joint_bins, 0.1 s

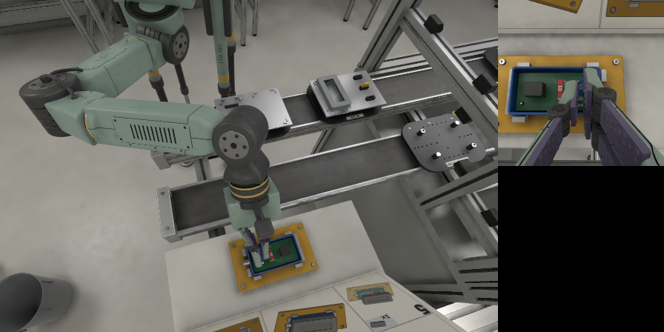R joints 19 107 -76 98 -101 84 61, 771 313 57, 54 21 -82, 35 -94 -1, 4. Torso joints 619. Base. Camera 834 279 568, -43 -1 -90, -9 100 4

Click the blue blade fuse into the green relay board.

128 127 127 129 127 127 129 0 128 128 128 128
